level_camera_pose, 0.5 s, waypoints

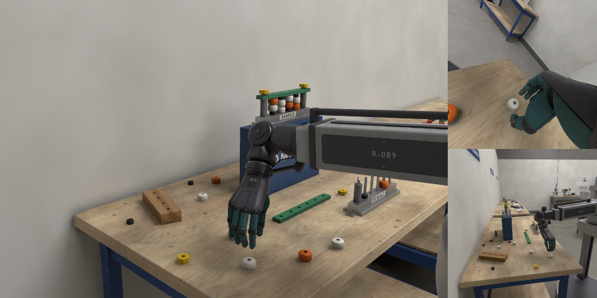R 69 455 892, 1 100 1, -42 1 -91, 44, tips 15 18 122, 21 77 123, 4 77 123, -12 78 119, -28 79 107. Base. Camera 526, 0 27 96, 100 0 0
R517614473501600501458501409044t500500500i500500500m500500500r500500500l500500500 B500500500

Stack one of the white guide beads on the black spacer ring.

R515617469501600500467500406044l500499500
